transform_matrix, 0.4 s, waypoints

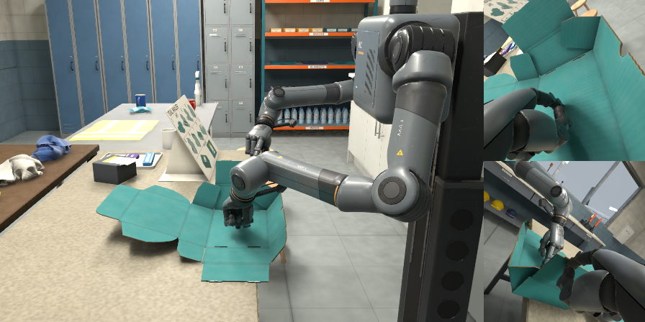R 395 -238 904, 13 31 -94, 35 88 33, 0, tips 35 77 95, 30 112 119, 6 40 64, -13 37 59. L 440 61 795, -2 4 -100, -38 92 5, 0, tips 35 -77 95, 30 -110 121, 6 -40 64, -13 -38 59. Base. Camera 408 1140 1325, 3 -96 -29, -100 -3 0
right matrix: -0.928 0.350 0.127 0.395 0.373 0.875 0.308 -0.238 -0.003 0.333 -0.943 0.904; gripper: 0.000; thumb: 0.035 0.077 0.095; index: 0.030 0.112 0.119; middle: 0.006 0.040 0.064; ring: -0.013 0.037 0.059
left matrix: -0.924 -0.381 -0.022 0.440 -0.381 0.923 0.043 0.061 0.003 0.048 -0.999 0.795; gripper: 0.000; thumb: 0.035 -0.077 0.095; index: 0.030 -0.110 0.121; middle: 0.006 -0.040 0.064; ring: -0.013 -0.038 0.059
base: 0.000 0.000 0.000

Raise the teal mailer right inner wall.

right matrix: -0.925 0.375 0.065 0.415 0.380 0.911 0.158 -0.197 0.000 0.171 -0.985 0.931; thumb: 0.036 0.077 0.095; index: 0.030 0.110 0.121
left matrix: -0.925 -0.378 -0.037 0.439 -0.380 0.922 0.077 0.063 0.005 0.085 -0.996 0.788; index: 0.029 -0.104 0.122; ring: -0.013 -0.037 0.060
